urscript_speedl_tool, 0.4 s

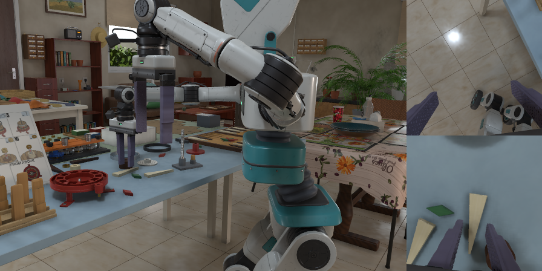R -285 384 1349, 1 100 0, -83 1 56, 40. L -108 155 796, 0 100 0, -51 0 86, 128. Base. Camera 427, 1 20 98, 100 -3 0

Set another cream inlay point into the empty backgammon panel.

speedl(in_tool([0.001, -0.001, 0.018, -0.01, 0.01, 0.00]), a=5) # right
rq_move(183) # right
speedl(in_tool([0.000, 0.000, 0.000, 0.00, 0.00, 0.00]), a=5) # left
rq_move(0) # left
set_base([0.000, 0.000, 0.000])
